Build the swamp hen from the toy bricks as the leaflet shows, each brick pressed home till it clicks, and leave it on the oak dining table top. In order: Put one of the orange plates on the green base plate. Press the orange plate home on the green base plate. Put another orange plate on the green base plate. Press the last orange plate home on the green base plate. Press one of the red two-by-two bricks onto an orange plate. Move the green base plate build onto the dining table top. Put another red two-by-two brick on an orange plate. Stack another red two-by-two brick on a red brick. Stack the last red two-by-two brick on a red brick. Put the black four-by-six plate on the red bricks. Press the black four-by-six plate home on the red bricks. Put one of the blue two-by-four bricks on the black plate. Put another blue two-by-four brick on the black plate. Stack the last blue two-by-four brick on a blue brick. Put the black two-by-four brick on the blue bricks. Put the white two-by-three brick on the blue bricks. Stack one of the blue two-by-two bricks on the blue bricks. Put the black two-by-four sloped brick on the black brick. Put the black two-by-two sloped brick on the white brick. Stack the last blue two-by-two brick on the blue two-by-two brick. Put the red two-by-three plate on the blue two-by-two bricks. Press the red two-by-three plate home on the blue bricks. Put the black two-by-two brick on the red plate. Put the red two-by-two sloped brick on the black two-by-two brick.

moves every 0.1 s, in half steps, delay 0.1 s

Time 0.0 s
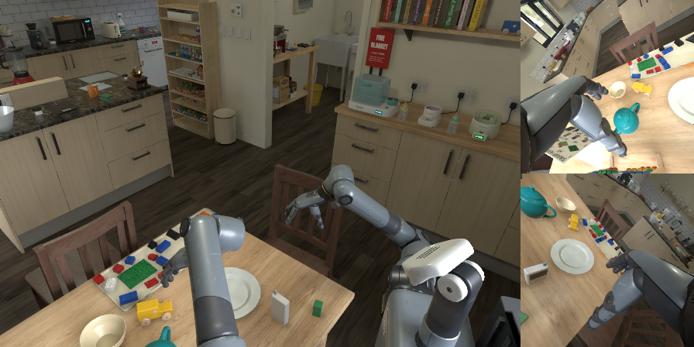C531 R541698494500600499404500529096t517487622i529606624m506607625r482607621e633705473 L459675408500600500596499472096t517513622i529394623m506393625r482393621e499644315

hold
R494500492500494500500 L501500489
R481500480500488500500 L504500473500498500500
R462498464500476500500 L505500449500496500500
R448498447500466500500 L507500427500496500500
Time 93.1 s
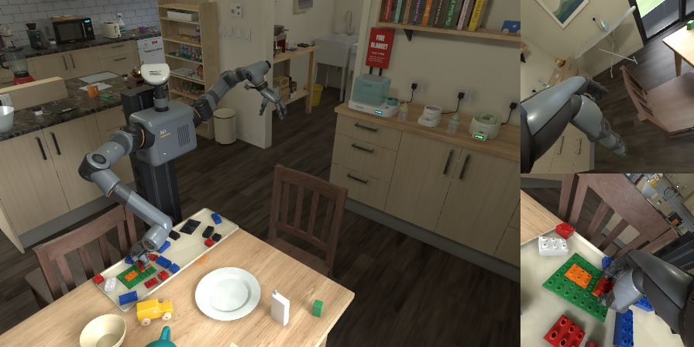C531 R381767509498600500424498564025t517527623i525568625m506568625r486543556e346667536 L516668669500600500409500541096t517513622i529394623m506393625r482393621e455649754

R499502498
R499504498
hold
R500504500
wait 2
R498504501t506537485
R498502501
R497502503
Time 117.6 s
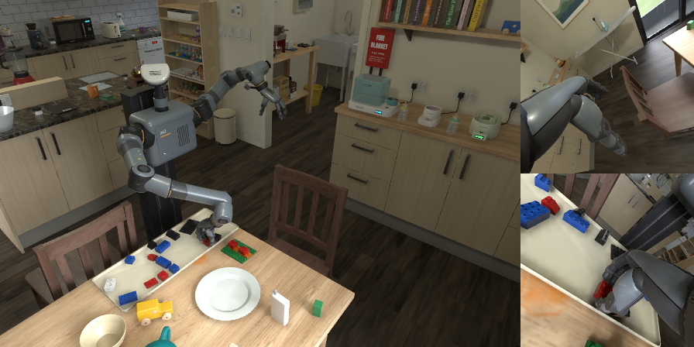C531 R441771549500600500423499564039t517519623i526574625m506574625r487540567e385683543 L516668669500600500409500541096t517513622i529394623m506393625r482393621e455649754

Rt500503500i499494500m500495500
Rt500503500i499494500m500495500
Rt500499500i500499500m500495500
Rm500495500
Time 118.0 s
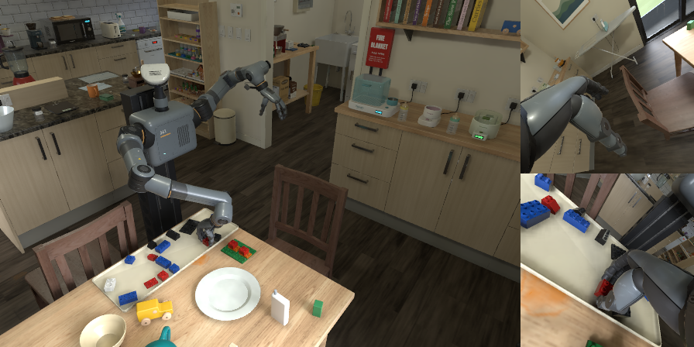C531 R441771549500600500423499564030t517522623i525568625m506568625r487540567e385683543 L516668669500600500409500541096t517513622i529394623m506393625r482393621e455649754

Rt500508499i500494499m500497499
R500496500t502525494i499486496m500491496r500500497
R500490500t504538486i498480493m500486492
R500482500t505540484i498480492m500483492r500500497
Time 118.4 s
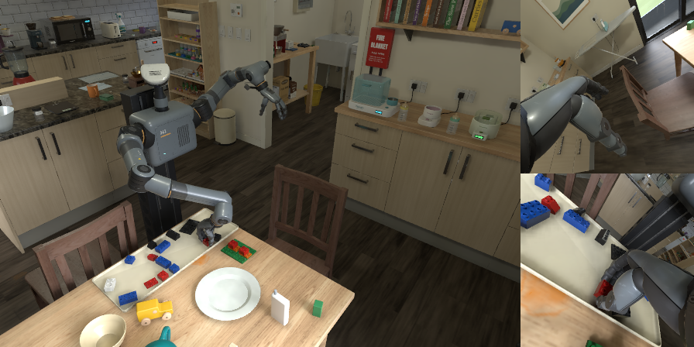C531 R441771549500600500423499564027t516522624i525566625m506566625r487540566e385683543 L516668669500600500409500541096t517513622i529394623m506393625r482393621e455649754

R500474500t505540484i498478492m500482492r500500497
R498464501r500500497
R497462500r500500497
R499474498t506539484r500500497
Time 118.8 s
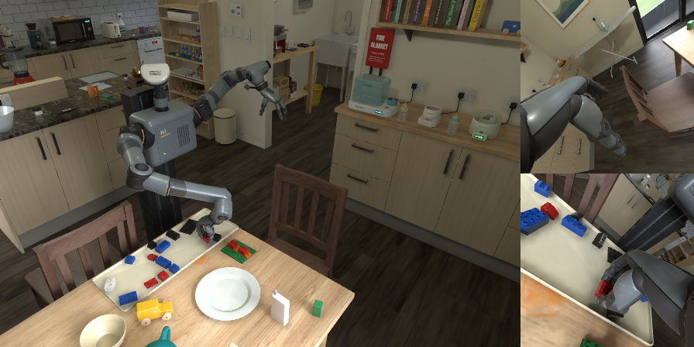C531 R441765549500600500423500564025t515524623i525565625m506566624r487540562e384681542 L516668669500600500409500541096t517513622i529394623m506393625r482393621e455649754

hold
Rt507539484r500501497
hold
R501500502500502500500
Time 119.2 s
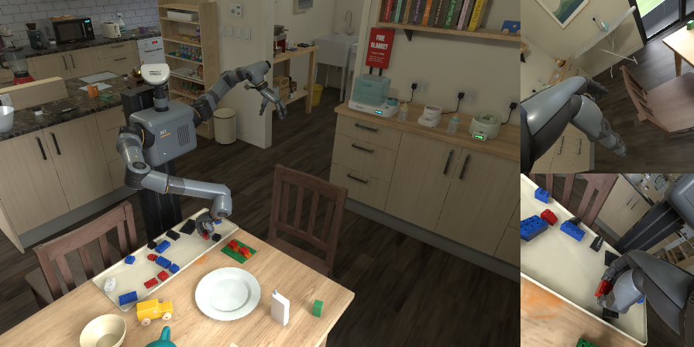C531 R441762549500600500423500564025t515524623i525565625m506566624r487541559e383679541 L516668669500600500409500541096t517513622i529394623m506393625r482393621e455649754

R510494497500510500500r500501499e504494502
R524488491498522501500e515496506
R548484483498534501500e533504514
R569484477498544501500e547506526
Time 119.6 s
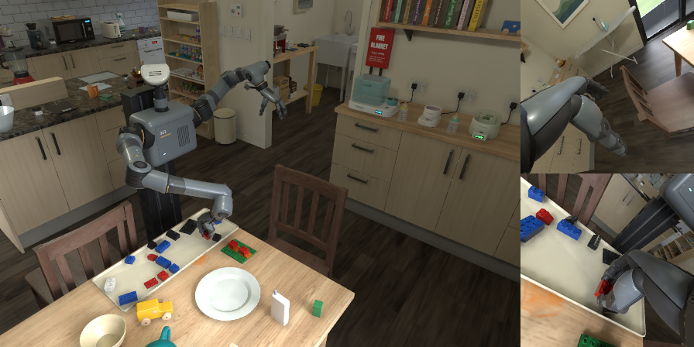C531 R444761548499600500429500570025t516524623i525566625m506566624r487542557e384679542 L516668669500600500409500541096t517513622i529394623m506393625r482393621e455650754

R565488478500556500500
R550494482500564500500
R546498480500570500500
R552498481500570500500
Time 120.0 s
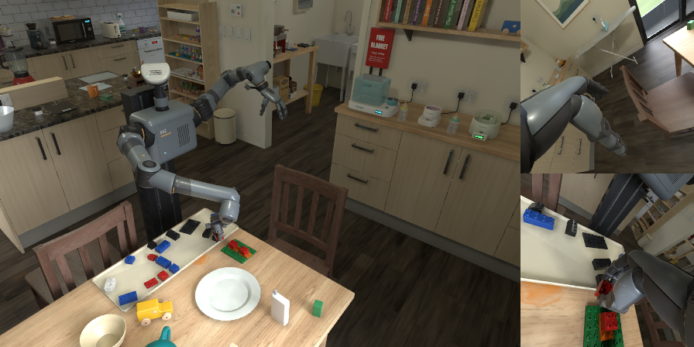C531 R457758544498600500462499593025t516524623i525566625m506566624r487542557e392680546 L516669669500600500409500541096t517513622i529394623m506393625r482393621e454649754

R559500480500570500500e512502508
R565500478499570498500e516502507
R568498475499570498500e512502508
R563498476499568498500e507502505
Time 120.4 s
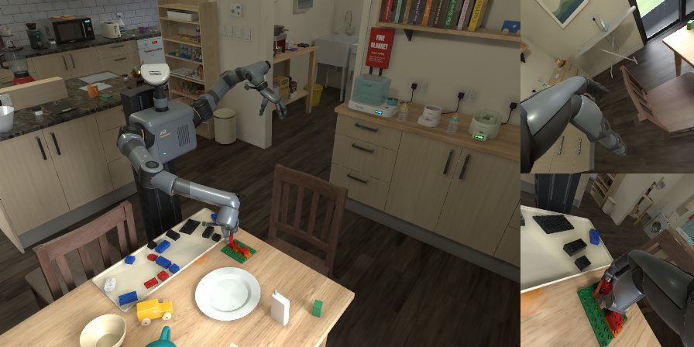C531 R469758539498600501514500599025t516524623i525566625m506566624r487542557e395682548 L516668669500600500409500541096t517513622i529394623m506393625r482393621e455649754

R553500479499564498500e497496497
R544504484500556497500
R531514487500534497500
R519524492499512498500
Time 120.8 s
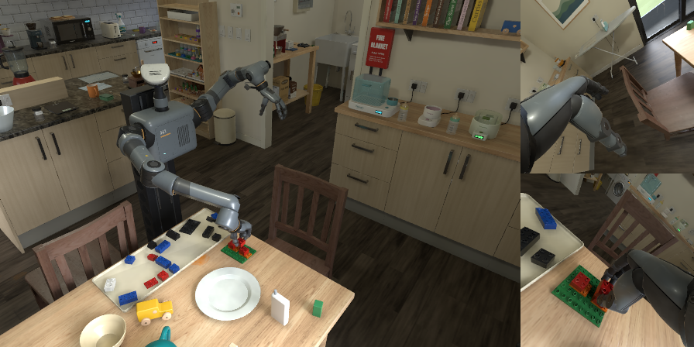C531 R481758535499600501558499581025t516524623i525566625m506566624r487542557e396682548 L516668669500600500409500541096t517513622i529394623m506393625r482393621e455649754

R510518497
R503508500500500500500
hold
hold
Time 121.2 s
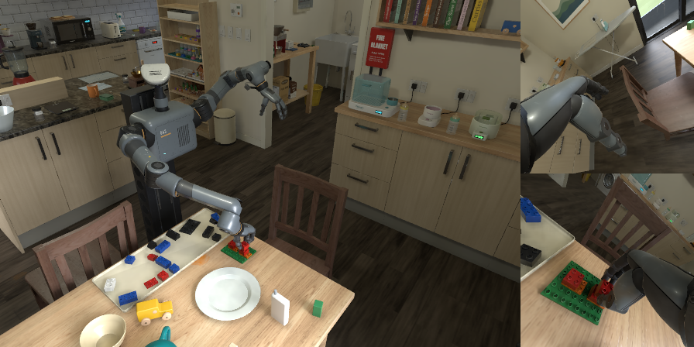C531 R484761534499600501562499578025t516524623i525566625m506566624r487542557e399684551 L516668669500600500409500541096t517513622i529394623m506393625r482393621e455649754

R498502501499498498500
R498508501
R499510498500498500500
R500508500
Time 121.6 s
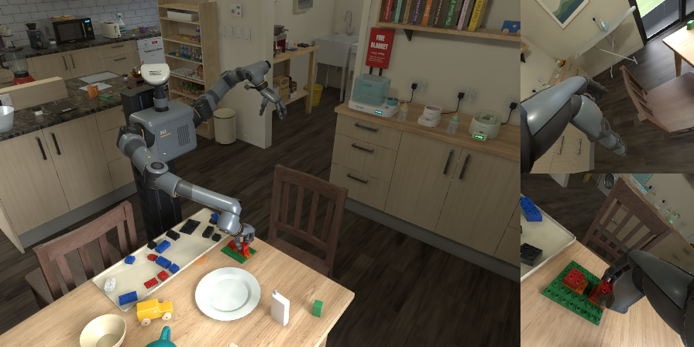C531 R483762534500600501562499579025t516524623i525566625m506566624r487542557e398685551 L516668669500600500409500541096t517513622i529394623m506393625r482393621e455649754

R500504500
Rt507539484r500501499
hold
hold
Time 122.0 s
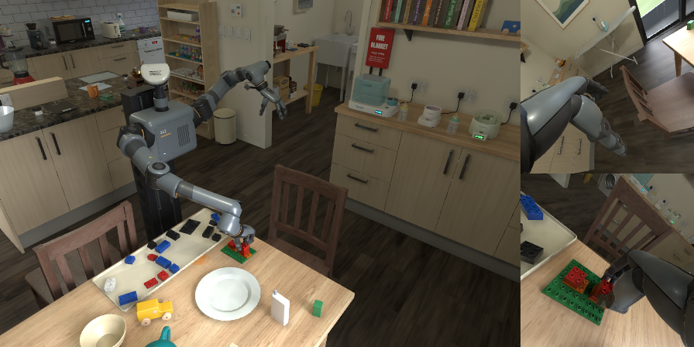C531 R483763534500600501561499579025t516524623i525566625m506566624r486542557e399686552 L516668669500600500409500541096t517513622i529394623m506393625r482393621e455649754

R500500500
R501502502
hold
R500504500
R500510500
R500516500
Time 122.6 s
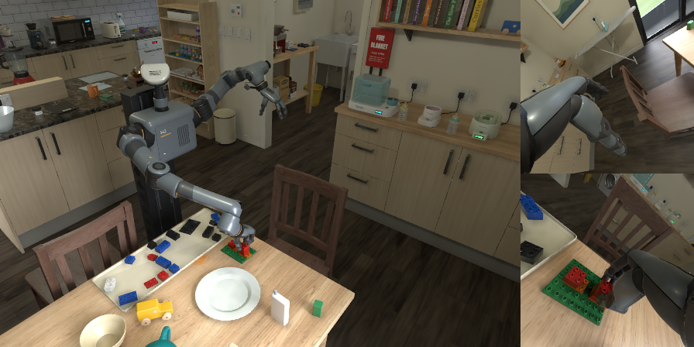C531 R483763534500600501561499579025t517524623i525566625m506565624r486543556e399686552 L516668669500600500409500541096t517513622i529394623m506393625r482393621e455649754

R500522500
R500530500
R500528500
R500530500t504538484i498479492
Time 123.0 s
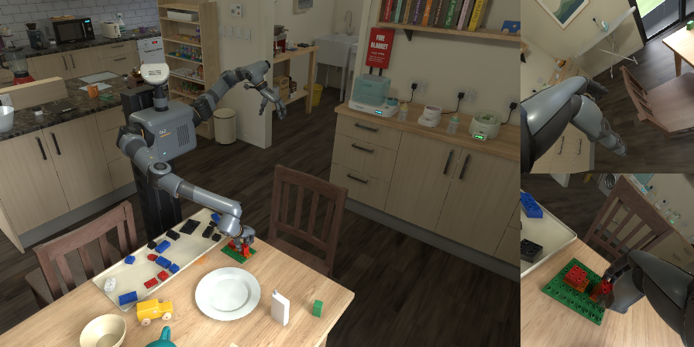C531 R483764534500600501561499579025t517524623i525566625m506565624r486543556e401687554 L515668670500600500409501541096t517513622i529394623m506393625r482393621e455649754

hold
hold
hold
R499514498t502520495i499489497m500491497
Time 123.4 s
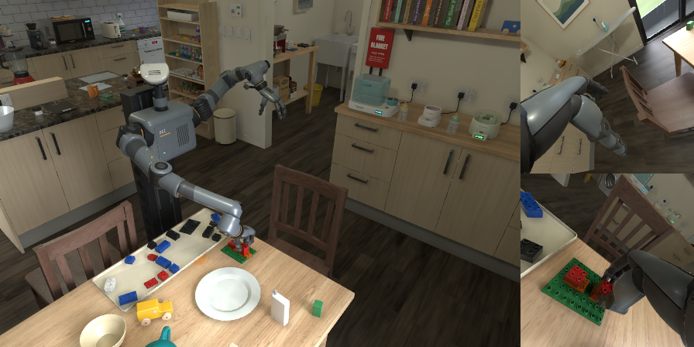C531 R483765534500600501561499579025t517524623i525565625m506565624r486543556e402687554 L515668670501600500409501541096t517513622i529394623m506393625r482393621e455649754

R499500498t500500501i500500501m500499500
R499498498t500499500i500501500m500501500
Rt500499500i500501500m500502500
Rt500499499i500502499m500502499
